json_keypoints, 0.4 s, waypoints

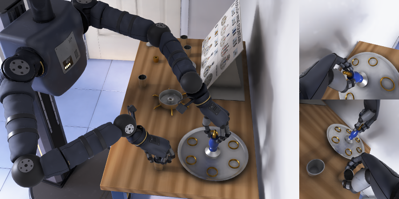R 542 -173 46, 0 0 -100, 92 39 0, 30, tips 15 23 124, 24 66 126, 6 68 125, -10 40 59, -21 40 54. L 704 -48 97, 2 1 -100, -98 20 -2, 22, tips 15 -27 124, 24 -64 125, 6 -64 125, -10 -43 56, -22 -41 51. Base. Camera 853 -927 1086, -30 67 -68, 93 37 -4
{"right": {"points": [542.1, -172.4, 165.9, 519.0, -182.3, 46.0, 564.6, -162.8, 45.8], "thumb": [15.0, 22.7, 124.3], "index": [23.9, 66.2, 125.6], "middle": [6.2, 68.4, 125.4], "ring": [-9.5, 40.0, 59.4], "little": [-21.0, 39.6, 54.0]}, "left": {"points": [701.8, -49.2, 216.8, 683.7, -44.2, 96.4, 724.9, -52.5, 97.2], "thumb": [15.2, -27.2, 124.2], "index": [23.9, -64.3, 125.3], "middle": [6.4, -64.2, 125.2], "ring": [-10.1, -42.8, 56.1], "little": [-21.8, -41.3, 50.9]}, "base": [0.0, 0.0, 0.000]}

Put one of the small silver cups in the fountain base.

{"right": {"points": [541.9, -172.3, 171.7, 525.7, -179.2, 51.8, 557.5, -165.7, 51.7], "thumb": [16.0, 34.9, 122.3], "index": [23.2, 60.7, 124.3], "middle": [6.0, 62.7, 123.7], "ring": [-10.0, 41.4, 56.6], "little": [-21.0, 40.6, 51.7]}, "left": {"points": [701.1, -48.9, 216.0, 689.8, -45.2, 95.8, 717.7, -50.7, 96.3], "thumb": [15.2, -28.1, 123.7], "index": [23.9, -63.8, 124.9], "middle": [6.4, -63.7, 124.7], "ring": [-10.2, -43.0, 56.0], "little": [-21.4, -41.3, 50.9]}, "base": [-0.1, 0.0, 0.000]}
